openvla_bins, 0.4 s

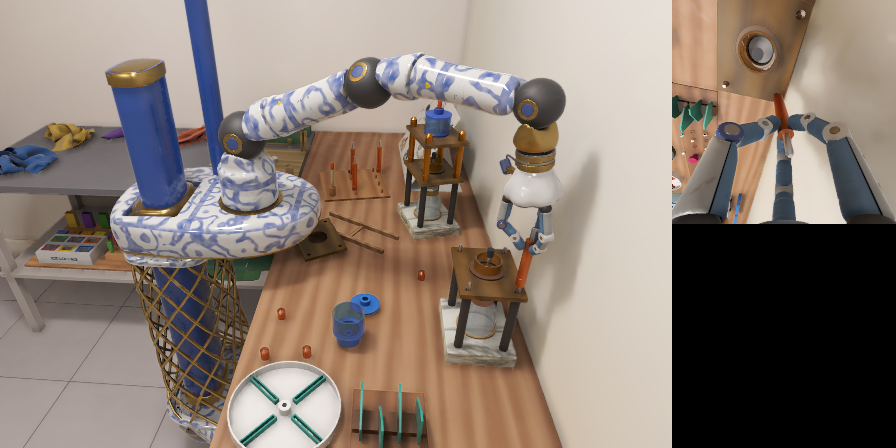R 344 34 823, 15 86 48, 93 4 -36, 12, tips 0 -13 146, 13 7 146, -13 7 146. Base. Camera 762, -1 -85 -53

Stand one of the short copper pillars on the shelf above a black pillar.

128 140 135 128 128 128 1 128 128 128 128 128 128 127 127 129 128 128 128
